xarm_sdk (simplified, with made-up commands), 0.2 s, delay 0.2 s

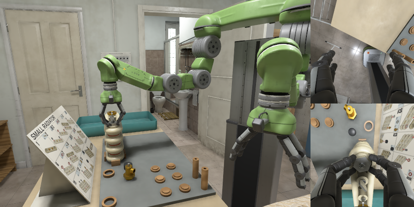R 571 -344 205, 0 0 -100, 91 -42 0, 28, tips 19 -21 146, 18 23 147, -18 23 147, -18 -24 147. L 460 252 210, 0 0 -100, 0 -100 0, 126, tips 18 74 147, 18 -74 147, -18 -74 147, -18 74 147. Base. Camera 925 391 458, -62 -75 -21, -77 64 -2
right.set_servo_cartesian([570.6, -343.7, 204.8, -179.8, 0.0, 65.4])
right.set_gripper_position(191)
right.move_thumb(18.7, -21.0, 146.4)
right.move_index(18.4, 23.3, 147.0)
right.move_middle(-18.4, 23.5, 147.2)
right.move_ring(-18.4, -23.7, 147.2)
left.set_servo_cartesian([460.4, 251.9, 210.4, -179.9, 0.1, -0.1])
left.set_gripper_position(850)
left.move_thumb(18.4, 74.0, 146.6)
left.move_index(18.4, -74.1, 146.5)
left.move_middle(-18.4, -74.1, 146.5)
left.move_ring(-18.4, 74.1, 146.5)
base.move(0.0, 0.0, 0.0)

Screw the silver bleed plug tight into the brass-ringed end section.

right.set_servo_cartesian([571.2, -342.8, 204.8, -179.8, 0.2, 48.8])
right.set_gripper_position(0)
right.move_thumb(18.7, -1.2, 138.4)
right.move_index(18.4, -6.4, 134.0)
right.move_middle(-18.4, -7.2, 133.7)
right.move_ring(-18.4, 7.6, 133.3)
left.set_servo_cartesian([461.0, 252.5, 209.9, -179.9, 0.0, -0.1])
base.move(0.1, 0.0, 0.0)
